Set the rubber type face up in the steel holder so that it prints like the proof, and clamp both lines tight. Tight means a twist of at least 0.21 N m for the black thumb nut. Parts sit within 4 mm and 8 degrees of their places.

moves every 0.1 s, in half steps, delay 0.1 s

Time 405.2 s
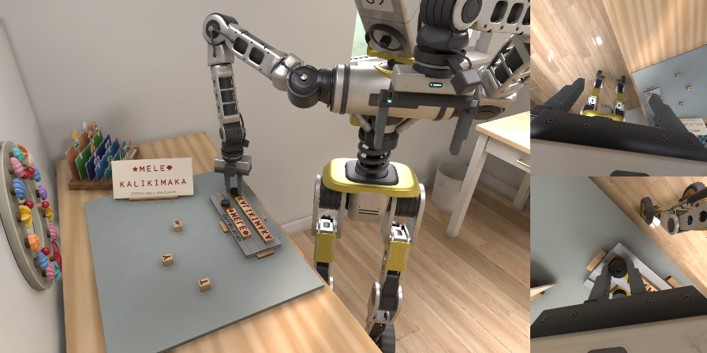C533 R477683506500600500598500483027e471561532 L564576387500600500401500516110e625535423

R500506500500536500500
R500506500500568500500
R500506500500594498500e530528549
R500506500500606498500
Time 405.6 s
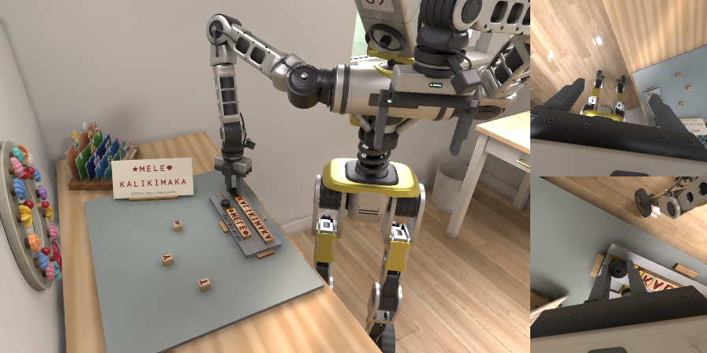C533 R477683506500600500586500449027e473562535 L564576387500600500401500516110e625535423

R500506500500608500500e529528543
R500506500500610500500e512514520
R500506500500610498500e500506502
R500506500500610498500e498504500
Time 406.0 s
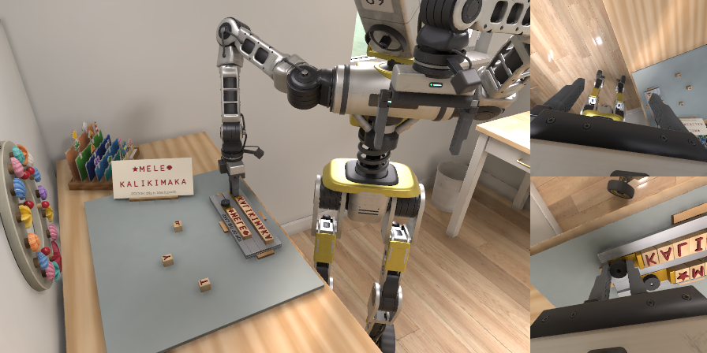C533 R477683506500600500523500403027e479566544 L564576387500600500401500516110e625535423

R500506500500610500500e498504502
R500506500500610500500e496502499
R500506500500608500500e498504500
R500504500500608500500e500506502
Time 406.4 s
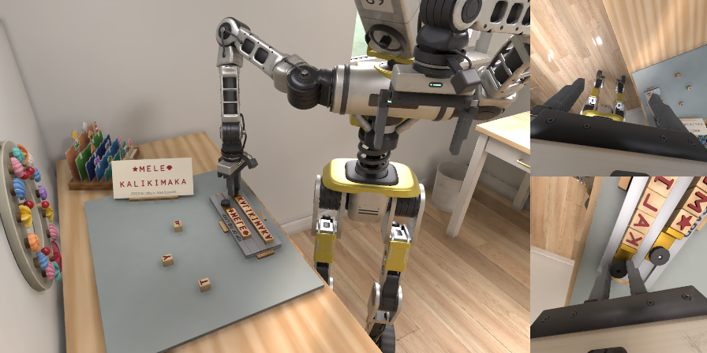C533 R477683506500600500446500416027e478566544 L564576387500600500401500516110e625535423

R500504500500610500500e498504500
R500504500500610500500e500504502
R500504500500610500500e500504502
R500504500500610500500e498504500
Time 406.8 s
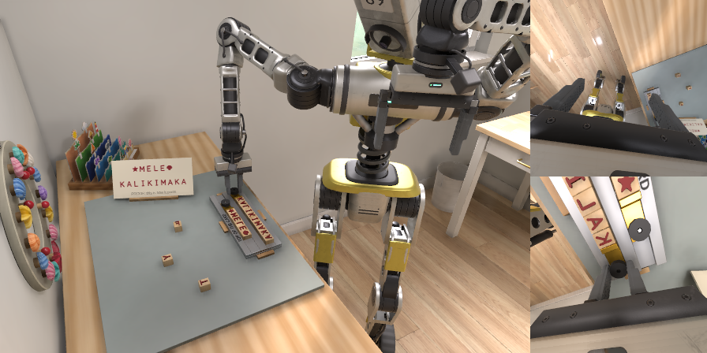C533 R477683506500600500402500481027e479566544 L564577387500600500401500516110e625535423

R500504500500608500500e498504500
R500504500500608500500e498502498
R500504500500610500500e500504502
R500504500500610500500e500504502
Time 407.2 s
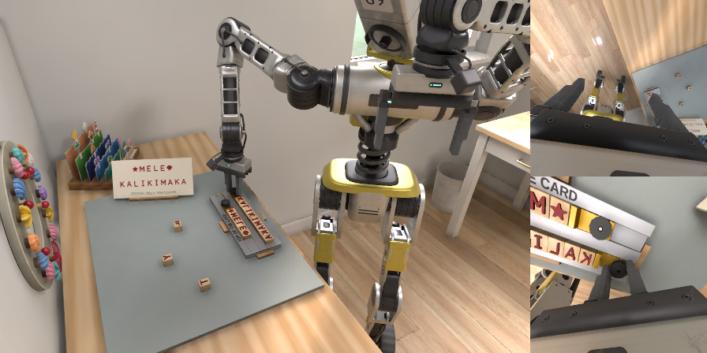C533 R477683506500600500418500557027e479566544 L564576387500600500401500516110e625535423

R500504500500610500500e498504500
R500504500500610500500e498504500
R500504500500610500500e498504500
R500504500500610500500e498504498
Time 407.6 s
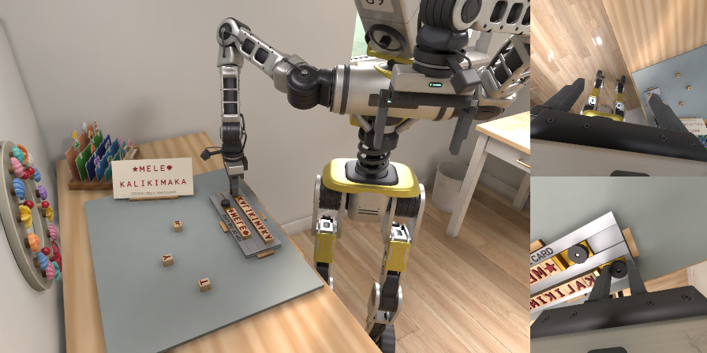C533 R477683506500600500485500599027e479567544 L564576387500600500401500516110e625535423

R500504500500608500500e500504502
R500504500500608500500e498502498
R500504500500610500500e509512513
R500504500500610500500
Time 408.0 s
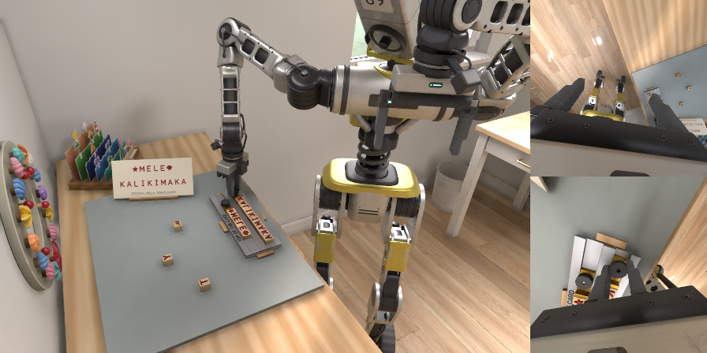C533 R477683506500600500560500580027e479567544 L564576387500600500401500516110e625535423

R500504500498606500500e539536543
R500504500498586500500
R500504500500564498500
R500504500500536498500
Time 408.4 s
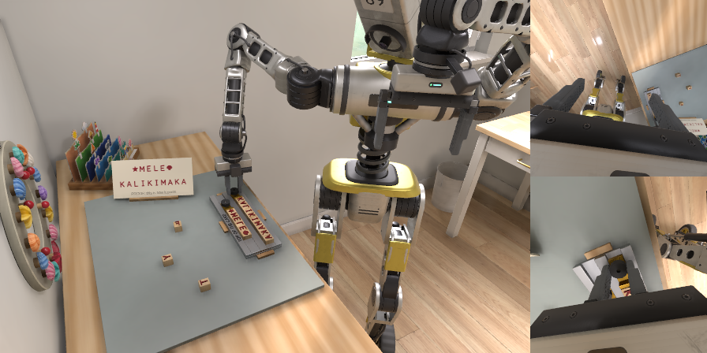C533 R477683506500600500597500523027e485572551 L564576387500600500401500516110e625535423

hold
hold
R500504500500502500510
R500504500500500500507
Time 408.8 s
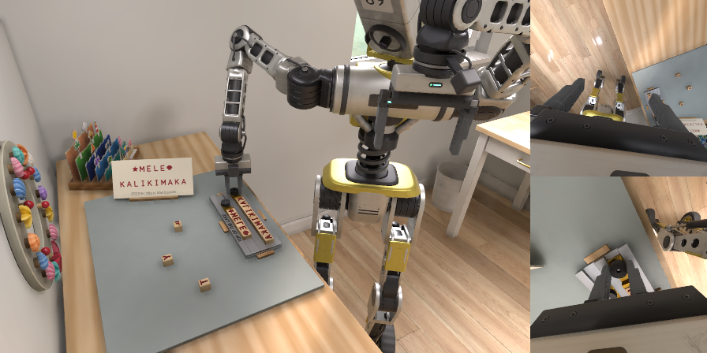C533 R477683506500600500599500513027e487574553 L564576387500600500401500516110e625535423

R500504500500500500500
hold
R500498500500498500500
R500498500500484500500
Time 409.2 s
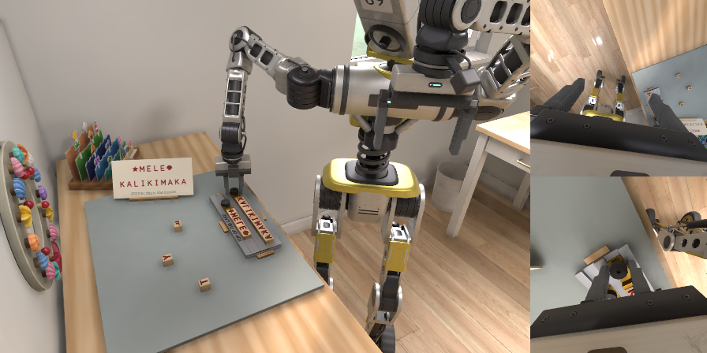C533 R477684506500600500599500513034e487574553 L564576387500600500401500516110e625535423

R500498500500464500500
R500498500500434500500
R500498500500408500500
R500500500500396500500
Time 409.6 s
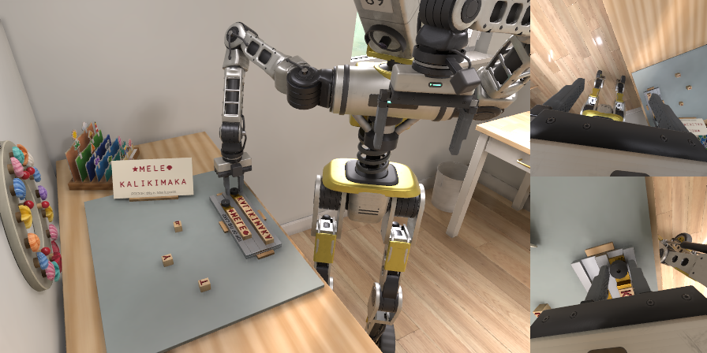C533 R477683506500600500588500548034e484571550 L564576387500600500401500516110e625535423

R500500500500394500500
R500500500500394500500e461470446
R500500500498394500500
R500500500498396500500
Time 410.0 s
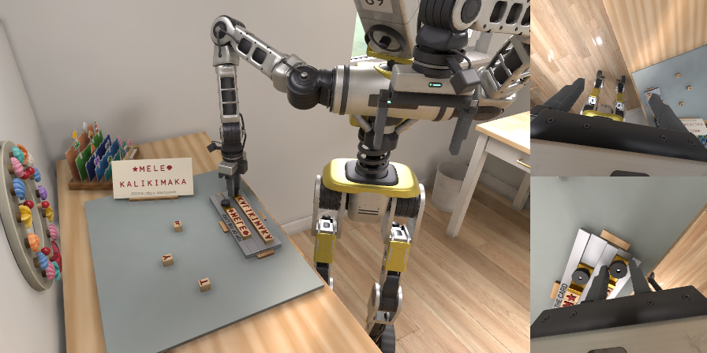C533 R477683506500600500527500596034e475564539 L564576387500600500401500516110e625535423

R498500500500396502500e470482449
R500500500500394502500
R500500500500394500500
R500500500500396500500e486494470
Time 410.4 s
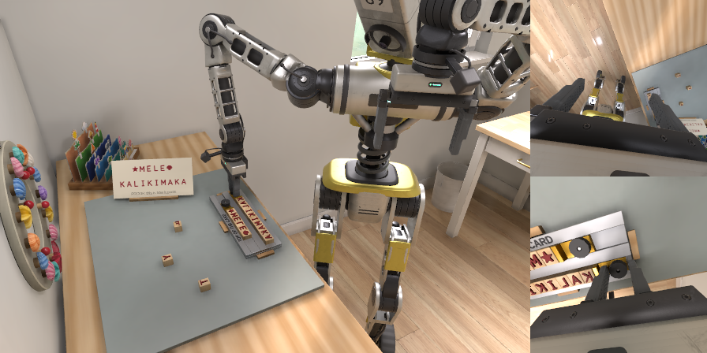C533 R477683506500600500450500587034e469560528 L564576387500600500401500516110e625535423

R500500500500396500500e496498489
R500500500500394500500e500500500
R500500500500394500500e500500500
R500500500500394500500e500500502
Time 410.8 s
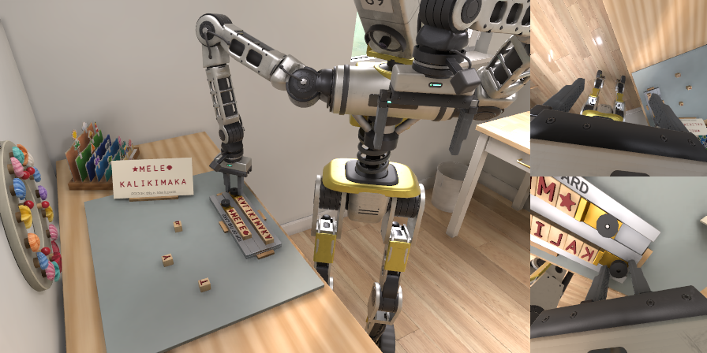C533 R477683506500600500403500526034e467559525 L564576387500600500401500516110e625535423

R500500500500394500500e500500500
R498500502500394502500e500500500
R500500500500394500500e500500502
R500500500500394500500e500500498
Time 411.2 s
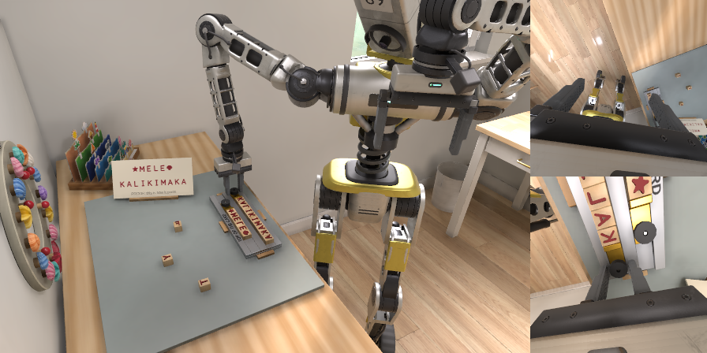C533 R477683507500600500414500449034e467559525 L564576387500600500401500516110e625535423

R500500500500394500500e500500498
R500500500500394500500e500500498
R500500500500394500500e500500498
R500500500500392500500e500500502
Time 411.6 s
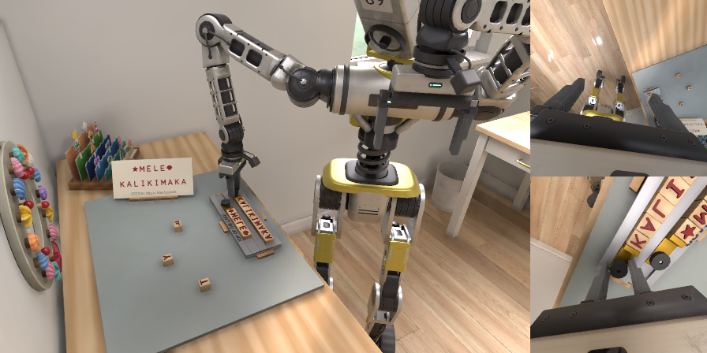C533 R477683506500600500476500403034e467559525 L564576387500600500401500516110e625535423

R500500500500392500500e500500500
R500500500500394500500e500500498
R500500500500394500500e500500498
R500500500500394500500e497498496
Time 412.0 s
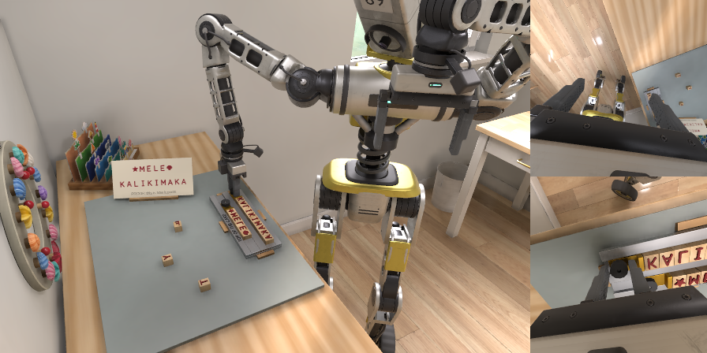C533 R477683506500600500552500415034e467559524 L564576387500600500401500516110e625535423

R500500500500394500500e500500500
R500502500500394500500e500502502
R500500500500396500500
R500500500500414500500
